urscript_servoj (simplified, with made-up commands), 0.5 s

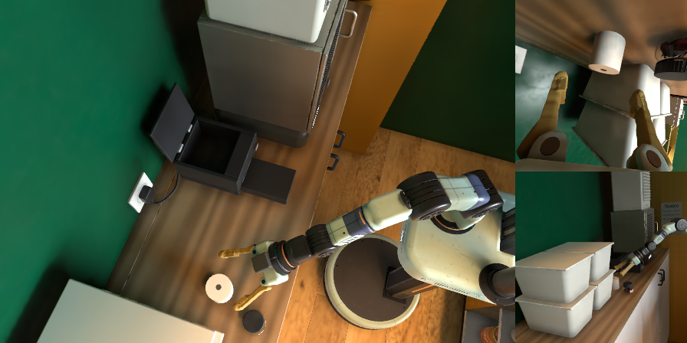R joints -36 45 84 3 -7 -3, 499 314 99, 69 49 -54, -58 82 0, 100. Torso joints 861. Camera 397 415 965, 14 -38 -91, -95 -31 -1
servoj([-0.6237, 0.7851, 1.4717, 0.0576, -0.1171, -0.0556])
rq_move(0)
set_torso([0.861])

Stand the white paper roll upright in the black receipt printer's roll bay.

servoj([-0.6254, 1.0145, 1.1992, 0.1099, -0.0753, -0.1074])
